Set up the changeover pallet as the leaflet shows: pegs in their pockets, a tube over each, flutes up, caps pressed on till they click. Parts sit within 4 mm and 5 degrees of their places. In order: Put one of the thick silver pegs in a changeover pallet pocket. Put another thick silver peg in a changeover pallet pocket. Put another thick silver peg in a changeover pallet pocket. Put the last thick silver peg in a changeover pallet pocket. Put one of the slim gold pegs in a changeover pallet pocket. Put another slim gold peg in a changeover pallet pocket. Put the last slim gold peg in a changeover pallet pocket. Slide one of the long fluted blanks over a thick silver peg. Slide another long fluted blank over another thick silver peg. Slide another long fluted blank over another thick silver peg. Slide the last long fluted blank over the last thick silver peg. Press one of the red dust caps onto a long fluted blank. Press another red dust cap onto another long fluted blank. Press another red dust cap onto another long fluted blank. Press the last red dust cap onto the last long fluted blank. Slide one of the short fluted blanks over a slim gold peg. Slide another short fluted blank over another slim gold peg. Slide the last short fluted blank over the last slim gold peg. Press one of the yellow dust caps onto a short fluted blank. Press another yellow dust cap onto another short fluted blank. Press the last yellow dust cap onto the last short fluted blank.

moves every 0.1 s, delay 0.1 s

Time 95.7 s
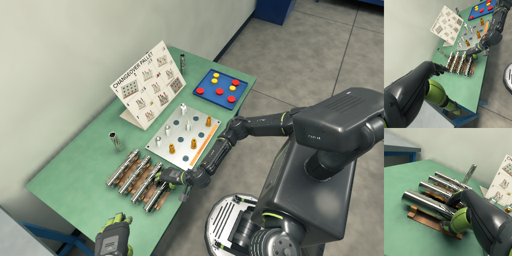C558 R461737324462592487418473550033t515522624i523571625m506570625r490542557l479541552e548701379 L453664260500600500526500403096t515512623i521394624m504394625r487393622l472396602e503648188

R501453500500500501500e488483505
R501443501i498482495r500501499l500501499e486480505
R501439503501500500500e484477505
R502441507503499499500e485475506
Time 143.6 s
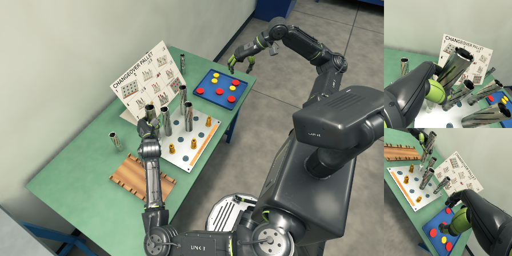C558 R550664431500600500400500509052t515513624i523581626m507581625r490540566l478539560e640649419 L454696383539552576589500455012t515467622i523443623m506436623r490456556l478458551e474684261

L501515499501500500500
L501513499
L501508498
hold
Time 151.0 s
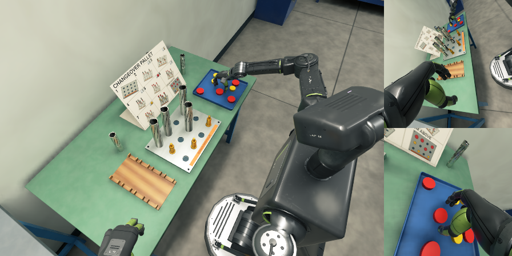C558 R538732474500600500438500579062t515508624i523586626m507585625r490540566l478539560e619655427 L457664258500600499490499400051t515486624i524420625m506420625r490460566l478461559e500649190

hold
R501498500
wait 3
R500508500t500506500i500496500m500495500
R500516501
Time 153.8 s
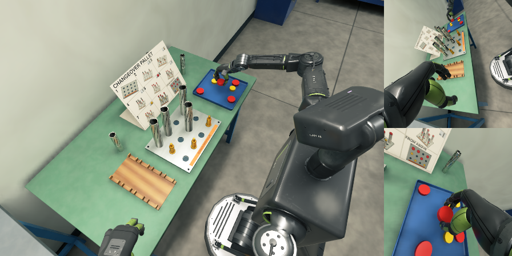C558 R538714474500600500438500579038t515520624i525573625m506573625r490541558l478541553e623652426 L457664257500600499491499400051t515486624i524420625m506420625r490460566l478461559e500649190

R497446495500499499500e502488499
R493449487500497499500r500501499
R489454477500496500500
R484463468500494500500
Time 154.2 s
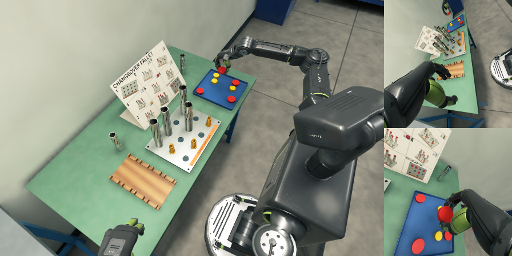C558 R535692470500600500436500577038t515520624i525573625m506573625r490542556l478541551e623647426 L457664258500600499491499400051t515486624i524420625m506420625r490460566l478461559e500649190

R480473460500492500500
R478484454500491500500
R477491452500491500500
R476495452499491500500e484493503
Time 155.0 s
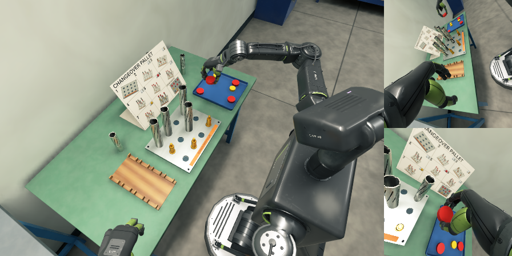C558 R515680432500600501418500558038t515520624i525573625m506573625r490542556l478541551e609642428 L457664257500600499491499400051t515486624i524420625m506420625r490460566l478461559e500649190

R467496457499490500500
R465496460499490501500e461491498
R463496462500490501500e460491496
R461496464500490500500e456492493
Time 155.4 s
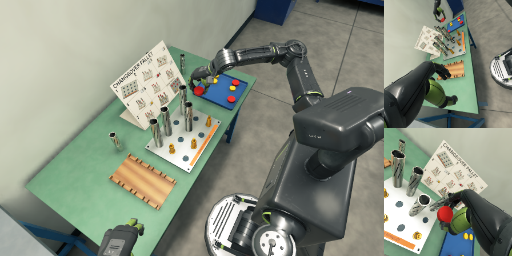C558 R499679414500600500411500545038t515520624i525573625m506573625r490542556l478541551e591639427 L457664257500600499491499400051t515486624i524420625m506420625r490460566l478461559e500649190

R460497466500491500500e455494490
R458496468500491501500e455495487
R457496470500490501500e455497484
R456496471500491501500e456498481
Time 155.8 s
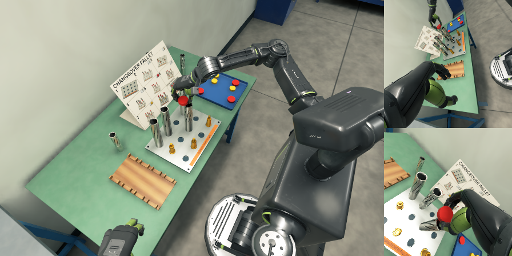C558 R481678399501600500405500532038t515520624i525573625m506573625r490542556l478541551e571636422 L457664257500600499491499400051t515486624i524420625m506420625r490460566l478461559e500649190

R456496471500491501500e455499477
R456496472500491501500e459499475
R458498474500491501500
R468504480500493501500
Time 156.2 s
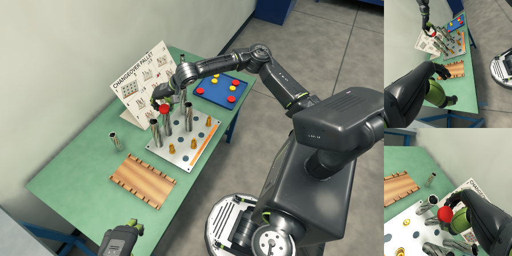C558 R460677386501600500402501518038t515520624i525573625m506573625r490542556l478541551e553636411 L457664257500600499491499400051t515486624i524420625m506420625r490460566l478461559e501649190

R481510487500496501500
R492507495500498501500
hold
Ri497484496m500485495r499501500
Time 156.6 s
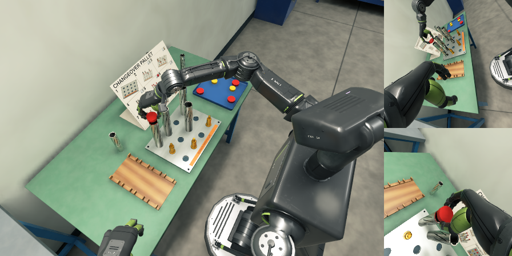C558 R452680381501600500401501512038t515520624i525573625m506573625r490542556l478541551e548638407 L457664257500600499491499400051t515486624i524420625m506420625r490460566l478461559e501649190

R502499501
hold
hold
R502500501
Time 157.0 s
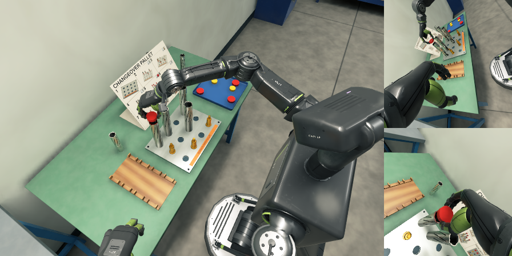C558 R452680381500600500401500512038t515519624i523573625m506573625r490543556l478541551e548638407 L457664257500600500491500400051t515486624i524420625m506420625r490460566l478461559e501649190

hold
hold
hold
R501500501
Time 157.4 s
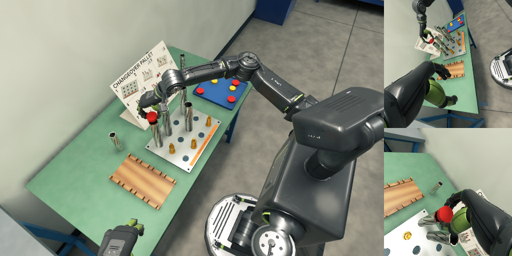C558 R453680381500600500401500512038t515519624i523573625m506573625r489543556l478541551e548638407 L457664257500600499491499400051t515486624i524420625m506420625r490460566l478461559e501649190

R501502500
R502504499
R502505499
R502504500
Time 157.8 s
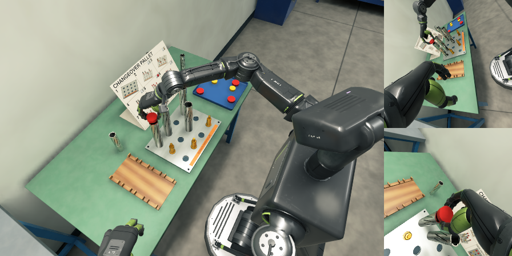C558 R452682381500600500401500512038t515519624i523573625m506573625r489543556l478541551e548639407 L457664257500600500491500400051t515486624i524420625m506420625r490460566l478461559e501649190

R502504500
R502504500
R502505500
R502505500
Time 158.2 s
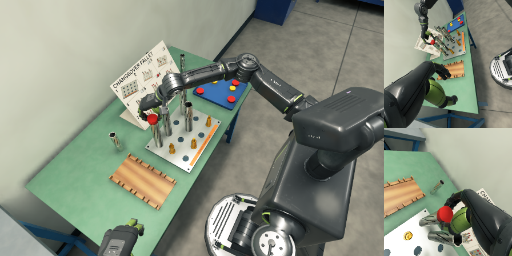C558 R453684381500600500401500512038t515519624i523573625m506573625r489543556l478541551e548641408 L457664257500600500491500400051t515486624i524420625m506420625r490460566l478461559e501649190

R502505500
R502504500
R502504500
R502505501
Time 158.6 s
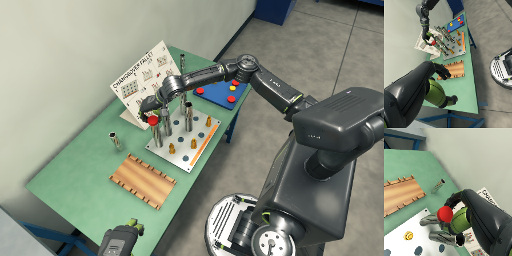C558 R453687380500600500401500512038t515520624i523573625m506573625r489543556l478541551e548642408 L457664257500600500491500400051t515486624i524420625m506420625r490460566l478461559e501649190

R502505501
R502503500
hold
hold
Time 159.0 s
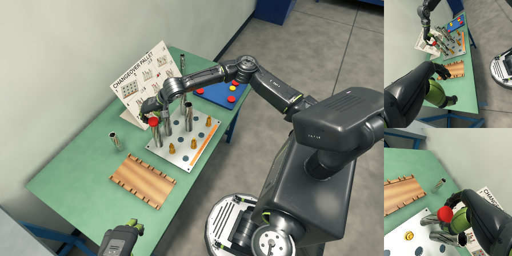C558 R453689381500600500401500512038t515520624i523573625m506573625r489543556l478541551e548643408 L457664257500600499491500400051t515486624i524420625m506420625r490460566l478461559e501649190

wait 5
R502502500
R502505500
R502508500t501530491i498484497m501485495
R502510500
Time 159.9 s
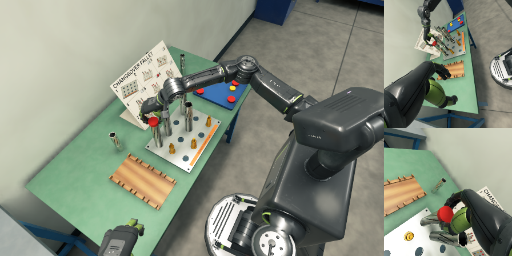C558 R453689380499600500401499512038t515520624i523573625m506573625r489543556l478541551e548643408 L457664257500600500491500400051t515486624i524420625m506420625r490460566l478461559e501649190

R502511500
hold
hold
R503511501
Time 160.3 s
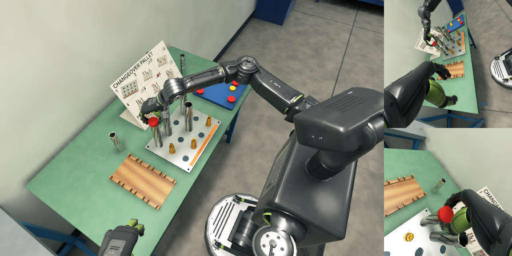C558 R453689380499600500401499513038t514519624i523572625m507573624r489543556l478541551e548644408 L457664257500600500490500400051t515486624i524420625m506420625r490460566l478461559e500649190

R503513500
hold
Rt504530491i499485496m499486496
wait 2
R503504500t501516497i499493499m500493498e499498499
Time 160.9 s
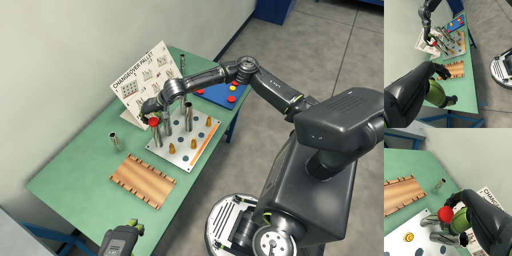C558 R453690380499600500401499513038t514519624i524572625m506572624r489543556l478541551e548644408 L457664257500600500490500400051t515486624i524420625m506420625r490460566l478461559e500649190

R503497500t499500500i499500500m501500500e500494499
R502496500t500498500i499502500m500502500
Rt500496500i500504500m500504500
Rt500492500i500510500m500510500r500499502l500499501
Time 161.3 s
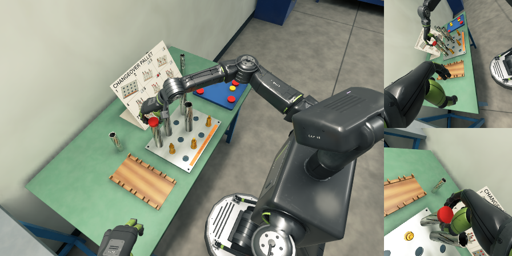C558 R453689380500600500401500512043t514516624i524574625m507575625r489543556l478541551e548642408 L457664257500600499491499400051t515486624i524420625m506420625r490460566l478461559e500649190

Rt501493500i500509500m500511500r500498504l501497503
Rt501496500i500506500m500506500r500499503l501498505
R501499501i500501500m500501501r500499506l501499503
Rm500498501l500500502
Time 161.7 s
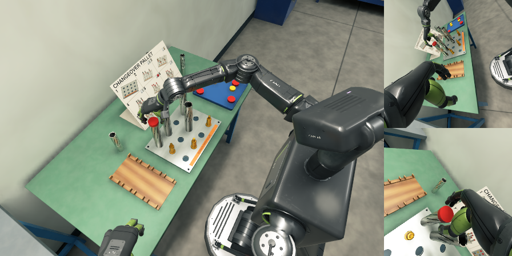C558 R453689380500600500401500512059t515510624i524583625m507585625r490541560l479539555e548642408 L457664257500600500491500400051t515486624i524420625m506420625r490460566l478461559e501649190

R500499502t500501500r500499505l500501503
Rr500500502
Rr500500502l500501503
R502499500
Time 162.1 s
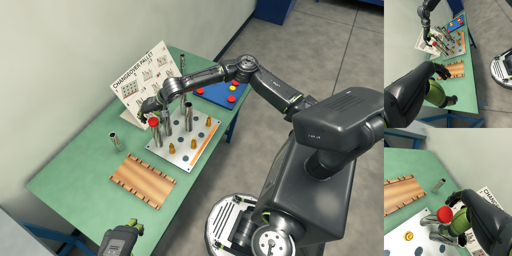C558 R453689381500600500401500512057t515511624i524583625m507583626r490540565l478540559e548642408 L457664257500600500491500400051t515486624i524420625m506420625r490460566l478461559e501649190

R502499500l501500501
R503492502500501500500t500504500i500498500m500498499l501499501
R506480504500502500500t501514499i499493500m500493499r500500498l501499499
R514476512500506500500t500506500i500497500m500497500r501500500l500499500
R526483523500513500500t501515498i499492499m499492499r500500498l500500498
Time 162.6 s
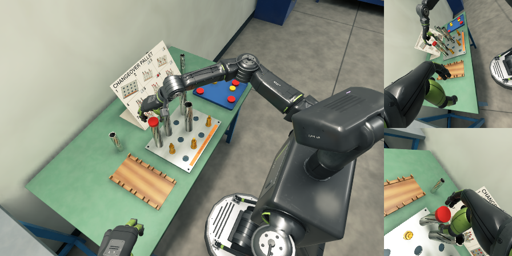C558 R454683382500600500401500515045t515518624i523579625m507579625r490540565l479539559e550639409 L457664257500600500491500400051t515486624i524420625m506420625r490460566l478461559e501649190

R535492530500517500500t500494500i500502500m500502500r500500501l500500501
R537497532500518500500e528493518
R536499532500519500500t499490501e528494516
R535499531500519500500e527496514
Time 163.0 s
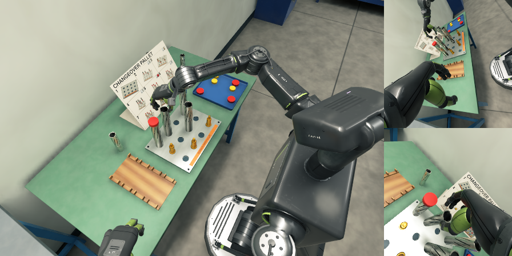C558 R468680395499600500408499539048t515516624i523579625m506579625r490540566l478539559e563636418 L457664257500600500491500400051t515486624i524420625m506420625r490460566l478461559e501649190

R535500532500518499500e527498513
R534499533500518499500e526498511
R532499535500518499500
R530500536500519499500
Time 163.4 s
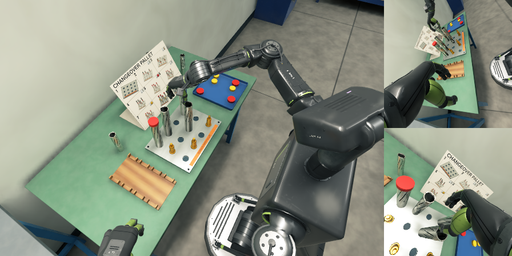C558 R483681409500600500423500563051t515514624i523580625m507580625r490540566l478539560e575636423 L457664257500600500491500400051t515486624i524420625m506420625r490460566l478461559e501649190

R527500537500519500500
R524500539500518500500
R523499541500518499500e515501504
R521499541500519499500e510498502
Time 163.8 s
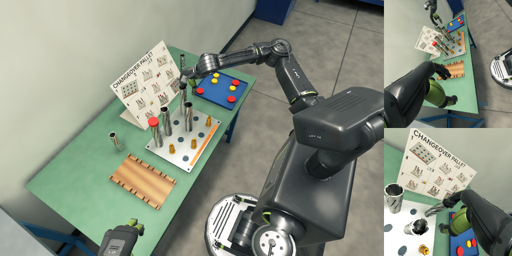C558 R494681426500600500444500583051t515514624i523580625m507580625r490540566l478539560e584637426 L457664257500600500491500400051t515486624i524420625m506420625r490460566l478461559e500649190

R518499542501519500500e507498501
R515499543501518500500
R513499545501518500500
R513500546500518500500
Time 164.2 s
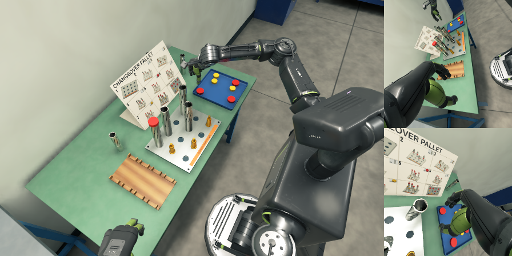C558 R501681444500600500469500595051t515514624i523580625m507580625r490540566l478539560e586637426 L457664257500600499491499400051t515486624i524420625m506420625r490460566l478461559e500649190

R512501546500519500500
R511503545501519500500
R510513542501517500500
R510527538501515500500e487509498
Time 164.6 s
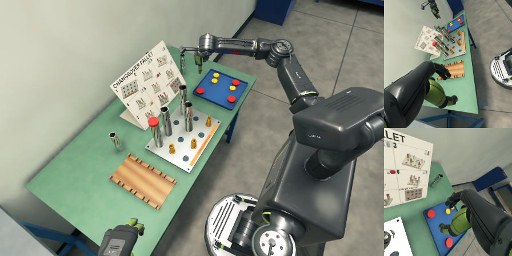C558 R505682464500600499497501600051t515514624i523580625m507580625r490540566l478539560e582639426 L457664257500600499491499400051t515486624i524420625m506420625r490460566l478461559e500649190

R508539528501511500500
R505547517501507500500
R503552508
R502552503501501500500
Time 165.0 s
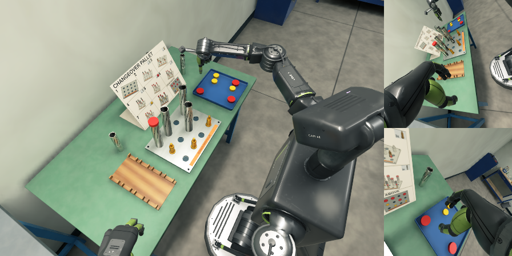C558 R508701475501600500512500599051t515514624i523580625m507580625r490540566l478539560e578648425 L457664257500600499491499400051t515486624i524420625m506420625r490460566l478461559e500649190

R502552500e492522498
R501552499500500501500e490521497
R501546499 Le499499500
R502537499 L501499500
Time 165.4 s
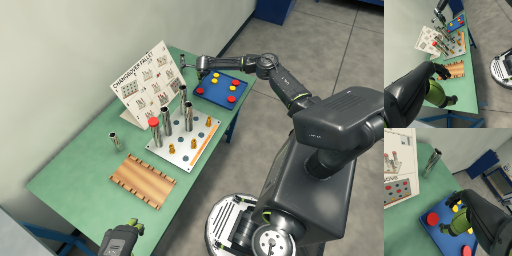C558 R508724476500600500512500599051t515514624i523580625m507580625r490540566l478539560e575657424 L457664257500600499490499400051t515486624i524420625m506420625r490460566l478461559e500649190

R501521499
R501510499
hold
hold
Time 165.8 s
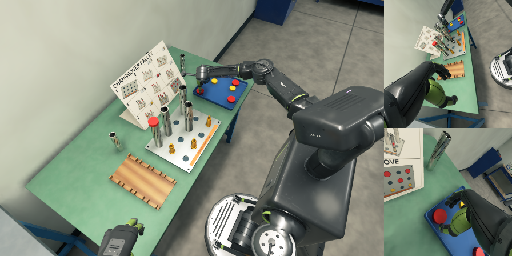C558 R508733476500600500512500599051t515514624i523580625m507580625r490540566l478539560e573660423 L457664257500600499490499400051t515486624i524420625m506420625r490460566l478461559e501649190

hold
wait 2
R502498499
hold
hold
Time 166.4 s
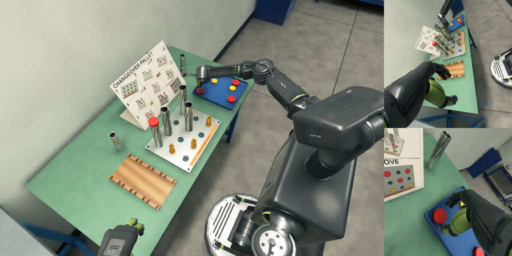C558 R508732476500600500512500599051t515514624i523580625m507580625r490540566l478539560e574660423 L457664257500600499491499400051t515486624i524420625m506420625r490460566l478461559e501649190

hold
R500508500
R499516501
R500517501
R501515500
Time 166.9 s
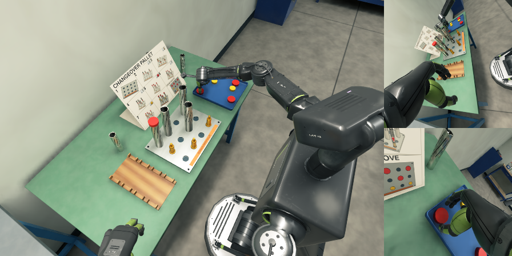C558 R508737476500600500512500599051t515514624i523580625m507580625r490540566l478539560e572663422 L457664257500600499491499400051t515486624i524420625m506420625r490460566l478461559e501649190

R501509500
Rt501499500
hold
hold
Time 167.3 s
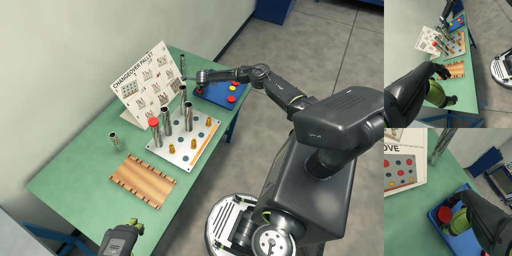C558 R508740476500600500512500599050t515515624i523580625m507580625r490540566l478539560e571664422 L457664257500600499490499400051t515486624i524420625m506420625r490460566l478461559e501649190

R500499499t501505500i500495500m500496500
R499499499
Ri500495500m500496500
Rt500499500i500495500m500496500
Rt500499500i501500500m500501500
